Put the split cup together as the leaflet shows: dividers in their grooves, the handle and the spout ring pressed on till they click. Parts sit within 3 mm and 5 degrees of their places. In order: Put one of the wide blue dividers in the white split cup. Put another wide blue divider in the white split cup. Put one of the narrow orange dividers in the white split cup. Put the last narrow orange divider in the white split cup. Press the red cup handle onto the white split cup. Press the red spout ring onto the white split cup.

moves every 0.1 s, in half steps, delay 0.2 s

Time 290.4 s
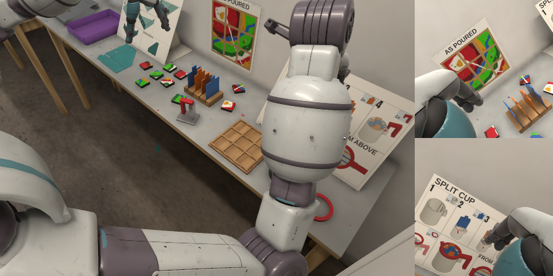C549 R565604375499600500578501562119t521486652i530630654m506630655e530635286 L451607462501600501422501438119t521514652i530370654m506370654e324599455

hold
B499502500
B498507500
B497514500
B495521500
B493526500
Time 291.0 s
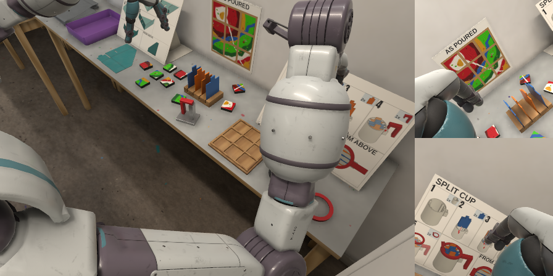C549 R564604376499600500578501562119t521486652i530630654m506630655e529635286 L450607463500600501422501438119t521514652i530370654m506370654e323599455

B492530500
B491533500
B491534500
B491533500
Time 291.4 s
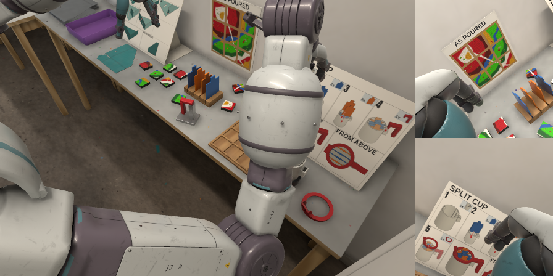C549 R554604384499600500578501562119t521486652i530630654m506630655e520635293 L440607471501600501422501438119t521514652i530370654m506370654e314599462

B492531500
B493528500
B494524500
B495517500
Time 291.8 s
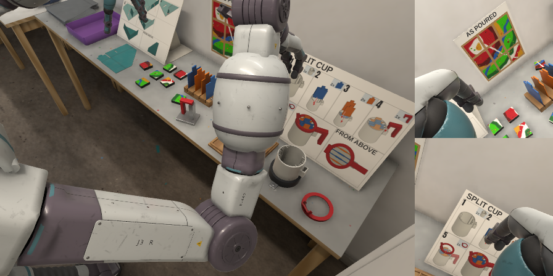C549 R542604393499600499578501562119t521486652i530630654m506630655e509635302 L428607480501600500422501438119t521514652i530370654m506370654e302599471

B497510500
B499504499
B501504493
B503507481
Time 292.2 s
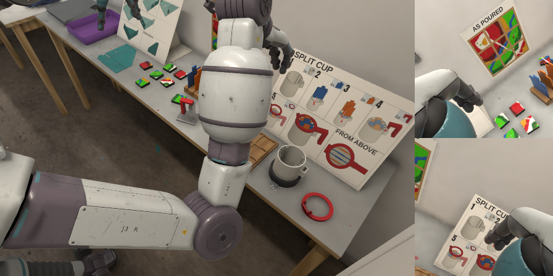C549 R536604397500600499578501562119t521486652i530630654m506630655e502635307 L422607484501600500422501438119t521514652i530370654m506370654e296599476

B506512466
B508517454
B509522444
B510525436
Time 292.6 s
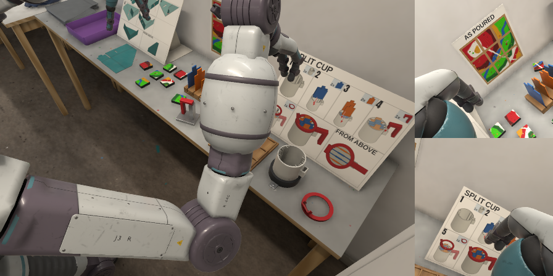C549 R541604387499600500583501556119t521486652i530630654m506630655e500635302 L433606482501600501417501444119t521514652i530370654m506370654e303598482

B512526429
B513527425
B513528424
B512528425
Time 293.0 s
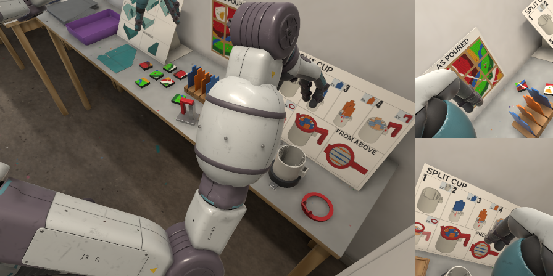C549 R548604363499600500592501539119t521486652i530630654m506630655e492635288 L461607477501600500408501461119t521514652i530370654m506370654e332599502

B512526429
B511523436
B509520444
B507517454
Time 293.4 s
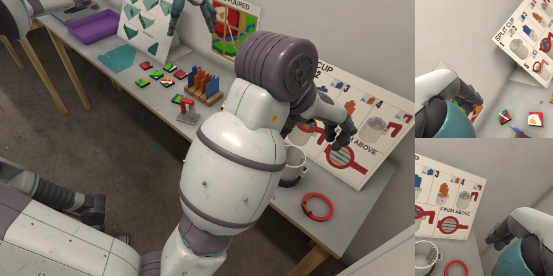C549 R550604334499600500598501518119t521486652i530630654m506630655e479635273 L490607465501600500402501482119t521514652i530370654m506370654e371599517

B505513466
B503508479
hold
hold
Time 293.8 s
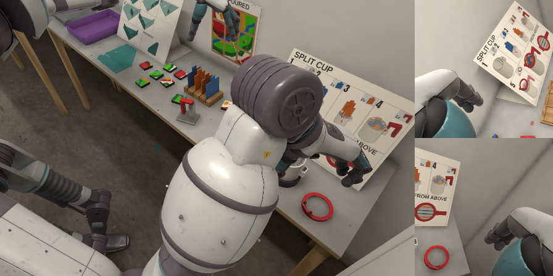C549 R549604318499600500600501505119t521486652i530630654m506630655e469635265 L506607455500600500400500495119t521514652i530370654m506370654e397599522

hold
hold
hold
hold
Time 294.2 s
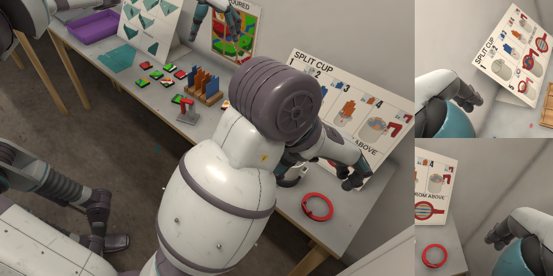C549 R548604317499600500600501505119t521486652i530630654m506630655e468635265 L506607454501600500400501495119t521514652i530370654m506370654e399598522

Li499500500m500502500
Li497500500m500524498
Li494500500m500554482
Li493500499m502567454
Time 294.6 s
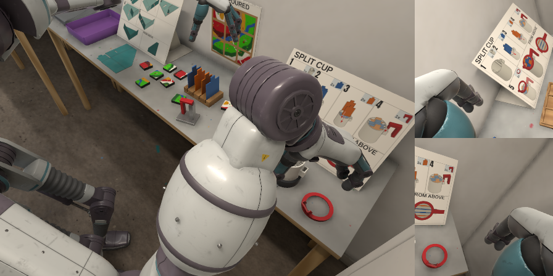C549 R548604317499600500600501505119t521486652i530630654m506630655e468635265 L506607454501600500400501495119t521514652i529370654m506371654e399599522

Lm503550448
Lm502523461
Lm501506484
Lm500502492
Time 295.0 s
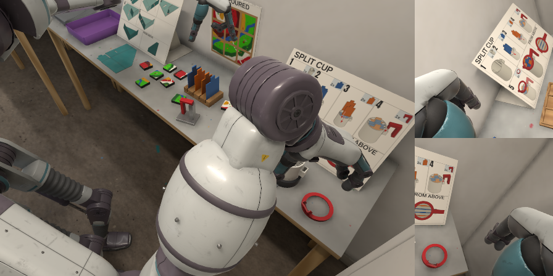C549 R548604317499600500600501505119t521486652i530630654m506630655e468635265 L506607454501600500400501495085t521514652i522374654m508443607e399598522

Li499501500m500500494
L501514504502494499500t500497501i499504500
L501534508504482501500t500493501i499507500
L500546511507474502500t500490501i500507499
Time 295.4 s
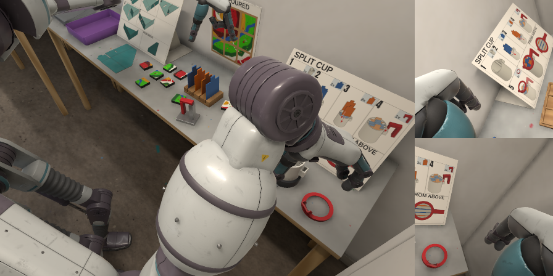C549 R548604317499600500600501505119t521486652i530630654m506630655e468635265 L506607454501600500400501495082t521514652i522377655m508446594e399598522

L502546512510468503500t500489501i500507499
L502544512510466503500t500490500i500507499
L503542509510466503500t500490500i500508500
L501540508510466503500t500489500i500510500
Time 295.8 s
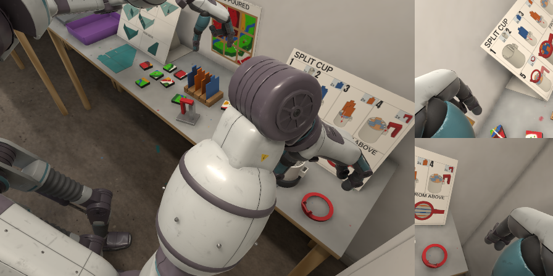C549 R548604317499600500600501505119t521486652i530630654m506630655e468635265 L507616457499600505403500475066t522502653i521387655m508445593e400602521

L502540510510466503500t500489500i500511500
L502542512510466505500t500489500i500511500
L503544509508466505500t500490500i501511500
L503542509508466505500t500490500i500505500e535522479
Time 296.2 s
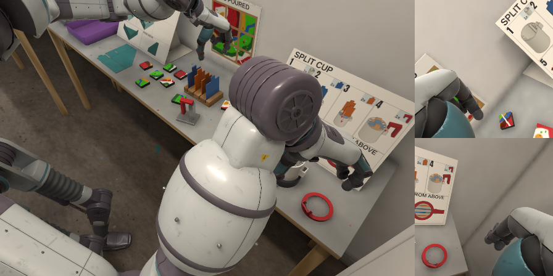C549 R548604317499600500600501505119t521486652i530630654m506630655e468635265 L507625460495599509413500451047t522489653i521399655m508445593e406609516

L504542511509466507500t500491500i500505500e535500490
L504542511509468507500t500501500i500502500e535468502
L504544511506470506500t500493499i501513499m500500498e533440516
L502540512504476505500t499500500i500502500m501500500e522438520
